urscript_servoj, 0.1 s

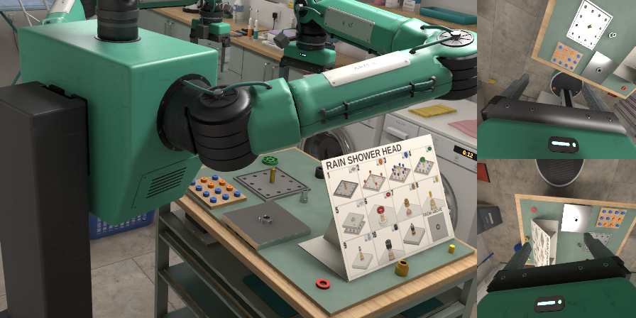R joints 110 38 -91 115 -71 94 -103, 485 -126 435, 0 0 -100, 0 100 0, 110. L joints 103 50 -92 95 -81 97 -134, 611 294 405, 0 0 -100, 0 -100 0, 110. Torso joints 852. Base. Camera -583 -818 837, 71 58 -41, 65 -75 7
servoj([1.9214, 0.6648, -1.5869, 1.9985, -1.2381, 1.6382, -1.7991]) # right
rq_move(0) # right
servoj([1.8054, 0.8714, -1.6045, 1.6646, -1.4074, 1.6995, -2.3393]) # left
rq_move(0) # left
set_torso([0.852])
set_base([0.000, 0.000, 0.0000])

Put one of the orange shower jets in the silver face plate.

servoj([1.9205, 0.6582, -1.5880, 1.9911, -1.2386, 1.6389, -1.8002]) # right
servoj([1.8034, 0.8719, -1.6050, 1.6578, -1.4078, 1.6986, -2.3464]) # left
set_base([0.003, 0.003, 0.0090])
